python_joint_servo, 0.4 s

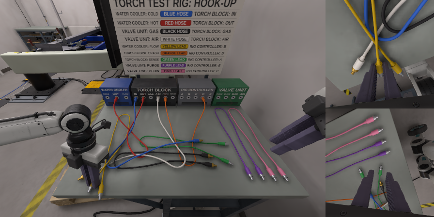R joints 125 88 -105 126 107 -95 -18, 339 -341 181, 11 17 -98, -85 53 0, 27. L joints 81 54 -93 120 93 -95 -132, 310 239 17, -28 9 -96, -32 -95 0, 14. Torso joints 370. Base. Head -2 41. Camera 155 -2 487, 76 -2 -65, -3 -100 0
right.servo_j([2.190, 1.542, -1.824, 2.194, 1.865, -1.663, -0.312])
right.gripper.move(0.027)
left.servo_j([1.413, 0.948, -1.627, 2.097, 1.619, -1.653, -2.306])
left.gripper.move(0.014)
torso.move(0.370)
base.move(0.000, 0.000, 0.000)
head.move(-0.027, 0.710)

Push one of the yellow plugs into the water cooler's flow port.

left.gripper.move(0.000)
